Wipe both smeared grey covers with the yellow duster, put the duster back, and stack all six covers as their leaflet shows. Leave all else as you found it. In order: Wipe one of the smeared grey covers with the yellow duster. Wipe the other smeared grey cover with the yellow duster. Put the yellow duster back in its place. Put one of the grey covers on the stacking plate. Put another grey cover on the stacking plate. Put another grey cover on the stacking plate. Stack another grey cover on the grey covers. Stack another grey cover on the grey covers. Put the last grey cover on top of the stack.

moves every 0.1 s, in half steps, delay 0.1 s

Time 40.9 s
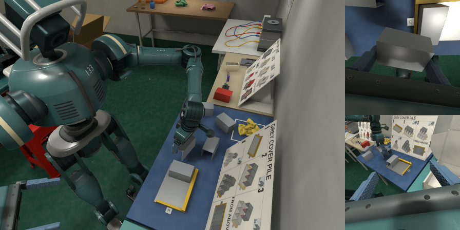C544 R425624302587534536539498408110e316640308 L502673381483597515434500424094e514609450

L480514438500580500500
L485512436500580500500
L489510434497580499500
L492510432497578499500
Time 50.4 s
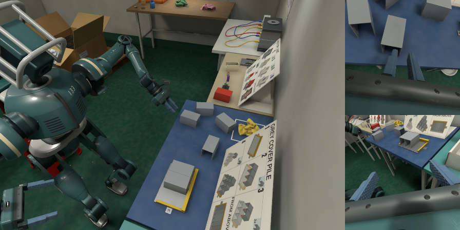C544 R400657320583534544548498412110e291674315 L496688448566567465454499411022e425630530

L525546488502498499500
L528538485
L530534484500500500500
L525526488
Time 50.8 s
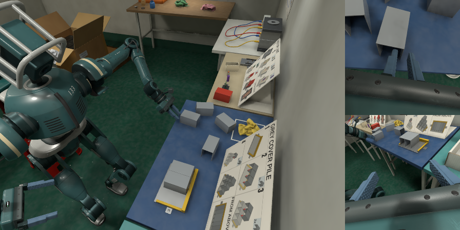C544 R400657320583534544548498412110e291674315 L501698446567567467455500411022e434633526

L518518491500500500478
L509510494
L506506498
hold
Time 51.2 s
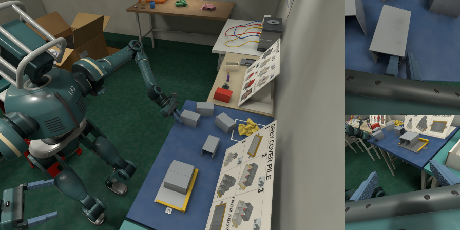C544 R400657320583534544548498412110e291674315 L505702443566567467455500411011e439634523

L500500500
hold
hold
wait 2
L500488500
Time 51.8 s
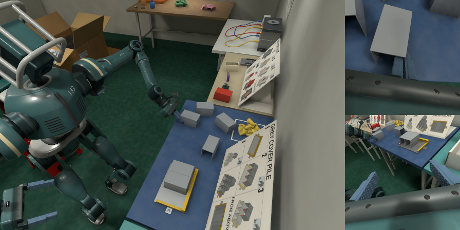C544 R400657320583534544548498412110e291674315 L505702443567567467455500411002e439635523

L499476498
L500468494
L498468484
L492472458500498500500
